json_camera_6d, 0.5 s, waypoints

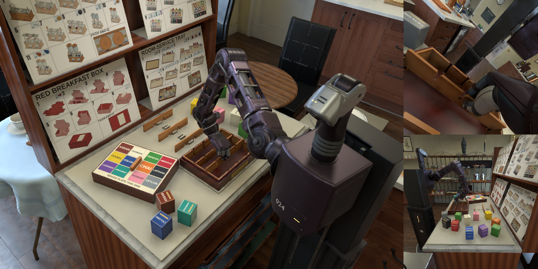R 88 89 1346, 4 81 58, 71 38 -59, 0, tips 13 31 104, 20 43 106, 5 44 105, -9 36 47, -18 35 43. Base. Camera 994, 3 -77 -64
{"arm": {"position": [0.088, 0.089, 1.346], "rotation": [0.699, -0.437, 0.565, 0.714, 0.382, -0.587], "gripper": 0.000, "thumb": [0.013, 0.031, 0.104], "index": [0.020, 0.043, 0.106], "middle": [0.005, 0.044, 0.105], "ring": [-0.009, 0.036, 0.047], "little": [-0.018, 0.035, 0.043]}, "base": [0.000, 0.000, 0.000]}

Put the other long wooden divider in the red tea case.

{"arm": {"position": [0.088, 0.099, 1.354], "rotation": [0.700, -0.438, 0.564, 0.713, 0.382, -0.587], "gripper": 0.000, "thumb": [0.016, 0.045, 0.099], "index": [0.018, 0.035, 0.102], "middle": [0.004, 0.037, 0.101], "ring": [-0.009, 0.036, 0.047], "little": [-0.018, 0.035, 0.043]}, "base": [0.000, 0.000, 0.000]}
